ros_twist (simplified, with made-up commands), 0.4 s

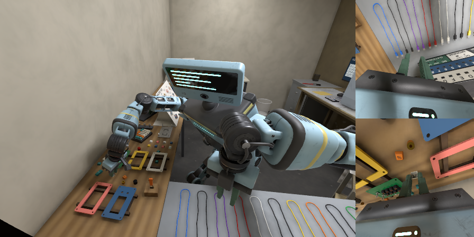R 664 -109 43, 20 -29 -94, 82 57 0, 17. L 434 383 252, -1 0 -100, -34 94 0, 26. Base. Camera 699 560 645, -47 -75 -46, -85 53 -1

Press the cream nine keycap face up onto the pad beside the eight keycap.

right_twist: {linear: {x: -0.011, y: 0.000, z: -0.006}, angular: {x: -0.50, y: -0.57, z: 1.24}}
right_gripper: {position: 0.000}
left_twist: {linear: {x: 0.000, y: 0.000, z: 0.000}, angular: {x: 0.00, y: 0.00, z: 0.00}}
left_gripper: {position: 0.026}
cmd_vel: {linear: {x: 0.000, y: 0.000}, angular: {z: 0.000}}
